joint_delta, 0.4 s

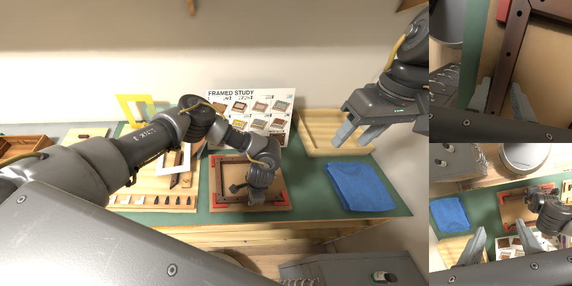R joints 133 24 -114 117 -68 32 157, 450 -170 462, 0 0 -100, -42 91 0, 50. L joints 71 -5 -111 79 -68 -15 108, 427 -18 56, 0 1 -100, 92 38 0, 34. Torso joints 835. Base. Head 20 52. Camera 121 25 763, 58 21 -79, 34 -94 0

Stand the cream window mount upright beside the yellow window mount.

R499499500499500500501500 L562614515645492525624509 B500500500 E500500
